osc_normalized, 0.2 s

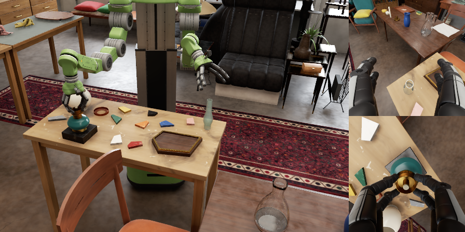R 620 -381 935, 0 -1 -100, 53 -85 0, 31, tips 19 -25 146, 18 23 146, -18 21 146, -18 -24 146. L 551 291 1049, 68 46 -58, 55 -83 -1, 126, tips 18 74 147, 18 -74 147, -18 -74 147, -18 74 147. Base. Camera 1994 37 1713, -86 4 -51, 3 100 2

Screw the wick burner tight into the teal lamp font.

[-0.002, -0.002, -0.004, 0.006, 0.000, 0.055, 0.45, 0.002, -0.018, 0.002, 0.000, 0.011, 0.001, 0.000, 0.010, 0.001, 0.000, -0.018, 0.002, 0.000, 0.000, 0.000, 0.000, 0.000, 0.000, -1.00, 0.000, 0.000, 0.000, 0.000, 0.000, 0.000, 0.000, 0.000, 0.000, 0.000, 0.000, 0.000, 0.000, 0.000, 0.000]
